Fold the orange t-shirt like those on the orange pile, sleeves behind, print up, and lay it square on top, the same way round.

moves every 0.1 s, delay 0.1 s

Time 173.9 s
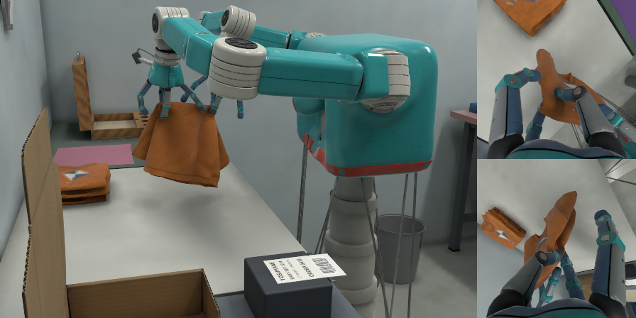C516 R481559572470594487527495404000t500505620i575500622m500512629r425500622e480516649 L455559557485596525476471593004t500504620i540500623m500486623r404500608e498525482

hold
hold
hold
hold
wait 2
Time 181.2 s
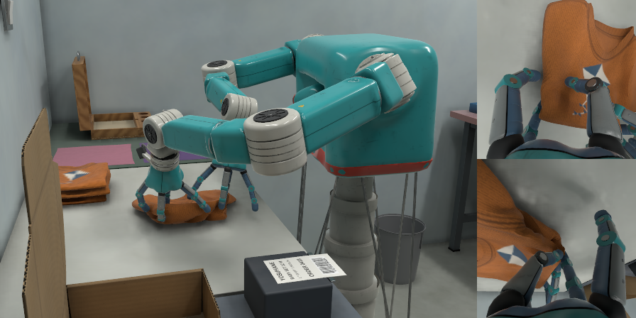C516 R488607533481595474495473404000t500505620i575500622m500512629r425500622e486549618 L458609526492594533505468594041t500527623i540500623m500473623r404500608e514552459

hold
hold
Rt500521481m500451455
Rt500511489i505500497m500461469r494500497
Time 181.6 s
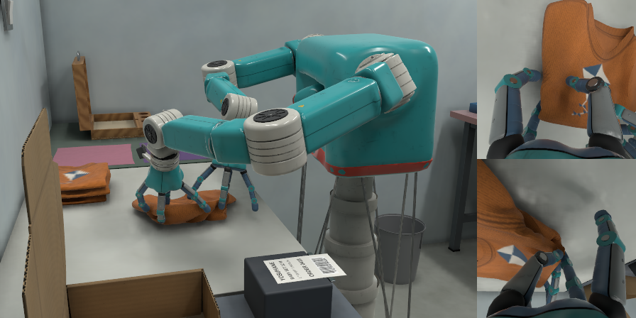C516 R488607533481595474495473404000t500505620i575500622m500512629r425500622e486549618 L458609526492594533505468594045t500528623i540500623m500470623r404500608e514552459

Rt500490500i512500494m500487488r486500492 L501498500
Rt500477503i515500491m500508495r485500491
Rt500473504i514500491m500512495
Rt500474503m500516497r489500492
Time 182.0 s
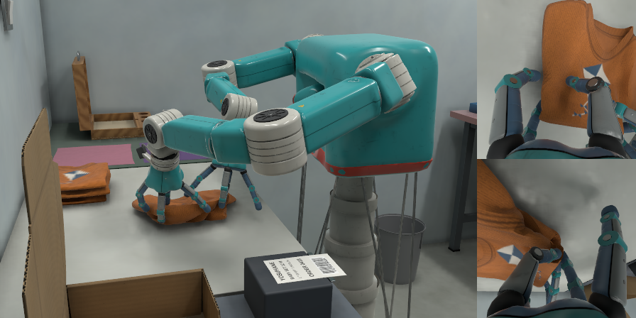C516 R488607533481595474495473404000t500497619i586500617m500510624r414500617e486549618 L458609526492594533505468594045t500528623i540500623m500470623r404500608e514552459

Rt500489501m500510500
Rt500498500i503500497m500504501
Rt500503500i503500497
Ri503500497
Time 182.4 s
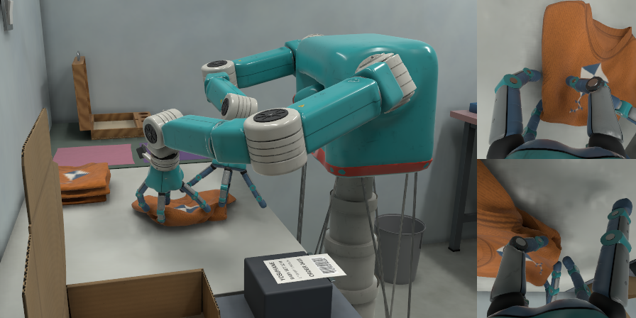C516 R488607533481595474495472404035t500475623i593500611m500524622r404500609e486549618 L458609526492594533505468594045t500528623i540500623m500470623r404500608e514552459

Ri503500497m500499500
R501498500i505500495 L500498500
hold
R502497500 L501497499
Ri503500497 L501497499
